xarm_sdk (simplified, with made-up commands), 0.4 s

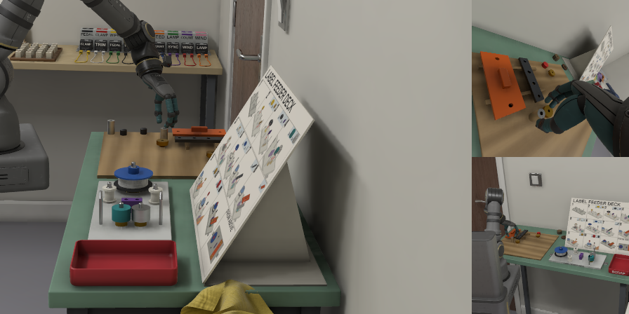R 463 11 60, 0 0 -100, 26 -97 0, 32, tips 12 17 105, 20 62 105, 5 62 105. Base. Camera -42 -1750 541, 35 89 -29, 93 -35 5
arm.set_servo_cartesian([462.5, 11.4, 60.0, -179.9, -0.1, 15.1])
arm.set_gripper_position(339)
arm.move_thumb(12.2, 17.1, 104.6)
arm.move_index(20.2, 61.7, 104.9)
arm.move_middle(5.1, 62.0, 105.3)
base.move(0.0, 0.0, 0.0)

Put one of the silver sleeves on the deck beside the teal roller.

arm.set_servo_cartesian([462.1, 10.6, 48.8, -179.9, -0.1, 15.1])
arm.set_gripper_position(231)
arm.move_thumb(12.2, 23.1, 104.6)
arm.move_index(20.2, 57.7, 105.9)
arm.move_middle(5.1, 57.0, 105.3)
base.move(0.0, 0.1, 0.0)
